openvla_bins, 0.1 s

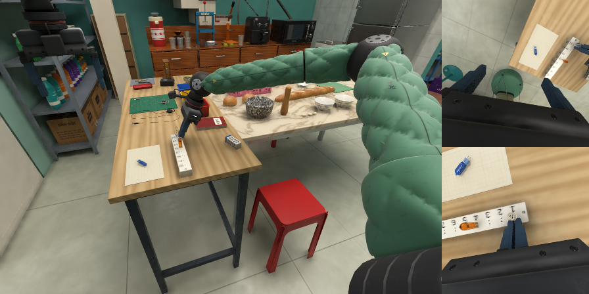R -156 -54 805, -42 82 39, -32 -54 78, 2. L -356 -147 490, 0 82 57, 87 -27 40, 110. Camera 1259, 0 -82 -57

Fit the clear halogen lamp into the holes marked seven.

128 127 127 128 128 128 11 128 128 128 128 128 128 255
